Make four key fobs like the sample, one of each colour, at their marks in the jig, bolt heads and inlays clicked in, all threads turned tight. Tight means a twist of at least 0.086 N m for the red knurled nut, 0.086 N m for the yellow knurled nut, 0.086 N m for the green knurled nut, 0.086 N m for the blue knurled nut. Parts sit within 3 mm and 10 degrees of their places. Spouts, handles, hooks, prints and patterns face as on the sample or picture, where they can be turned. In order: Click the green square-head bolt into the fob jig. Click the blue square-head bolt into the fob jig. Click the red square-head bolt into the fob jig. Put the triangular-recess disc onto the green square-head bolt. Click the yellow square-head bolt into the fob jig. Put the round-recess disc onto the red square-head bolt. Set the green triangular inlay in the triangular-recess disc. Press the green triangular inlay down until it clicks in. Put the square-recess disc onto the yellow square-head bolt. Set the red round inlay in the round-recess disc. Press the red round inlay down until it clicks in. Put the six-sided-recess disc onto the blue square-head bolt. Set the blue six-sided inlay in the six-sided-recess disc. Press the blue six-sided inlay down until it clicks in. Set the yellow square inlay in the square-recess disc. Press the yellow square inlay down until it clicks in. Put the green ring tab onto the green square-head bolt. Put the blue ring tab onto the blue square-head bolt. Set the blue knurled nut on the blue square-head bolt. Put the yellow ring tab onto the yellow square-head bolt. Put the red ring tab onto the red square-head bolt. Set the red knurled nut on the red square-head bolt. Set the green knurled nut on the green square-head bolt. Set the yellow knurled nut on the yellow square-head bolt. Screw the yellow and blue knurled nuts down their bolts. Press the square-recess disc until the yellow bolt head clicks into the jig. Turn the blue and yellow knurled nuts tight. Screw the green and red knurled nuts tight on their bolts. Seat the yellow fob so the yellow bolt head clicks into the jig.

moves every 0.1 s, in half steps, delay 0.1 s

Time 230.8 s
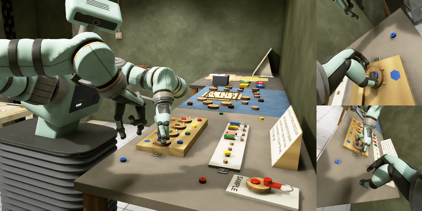C513 R483550398500600500578500562018t513518605i513561606m505536563e393509380 L502572438500600500485500599016t514480589i514440592m505463562e518545531

L501518502
L501522502t501502503
L502524499
L502524499
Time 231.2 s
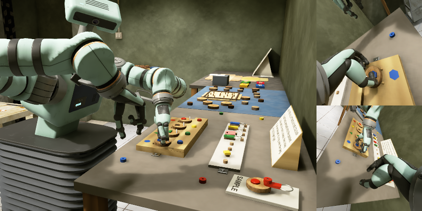C513 R483550398500600500578500562018t513518605i513561606m505536563e394509380 L501573439500600500485500599015t513479587i514440592m505463562e518546530

Lt501503505
Lt502504506
L502514499
L502508499
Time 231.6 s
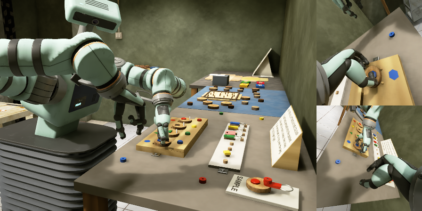C513 R483550398500600500578500562018t513518605i513561606m505536563e394510380 L501573438500600501485499599015t513479587i514440592m505463562e518546530

L501500502t502505506
L501492502t502505506
L499478503
L498468505
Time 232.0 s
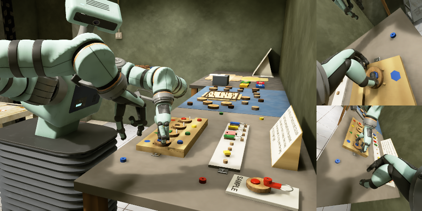C513 R483551398500600500578500562018t513518605i513561606m505536563e394510380 L502572438500600501485499599017t514481591i514440592m505463562e518545530

L498462505t499500499
L497466504t499497497
L498480501t499497497
L499492503t499498498
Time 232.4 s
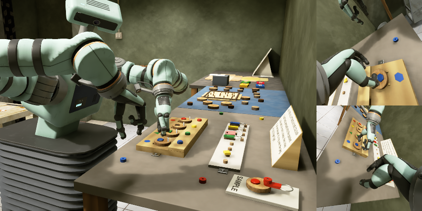C513 R483550398500600500578500562018t513518605i513561606m505536563e393509380 L502565438500600500485500599019t514483593i514440592m505463562e519540530

hold
Lt500499499
hold
Lt500502503i500497505m500500504
Lt500509510i501488511m499497519
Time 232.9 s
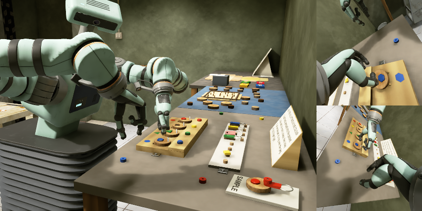C513 R483550398500600500578500562018t513518605i513561606m505536563e393509380 L502564438500600500485500599017t514481591i514440592m505463562e519540530

Lt501521513i503478512m499478536
Lt501525509i505477507m500456537
Lt499520503i505487502m501453523
Li504494499m501469506
